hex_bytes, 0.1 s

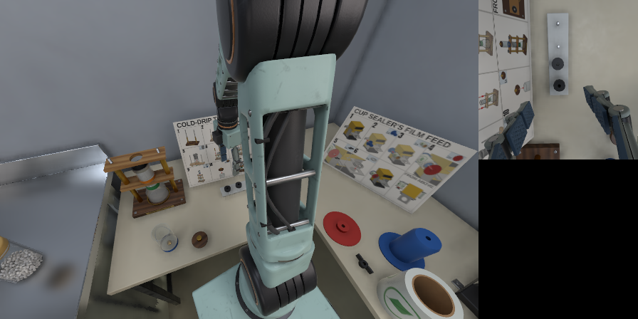R -38 492 461, -1 100 0, 56 0 -83, 78. Base. Camera 670, 0 71 70, 100 0 0

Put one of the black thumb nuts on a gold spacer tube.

8568368FD7FD7F77BF6F5800800800
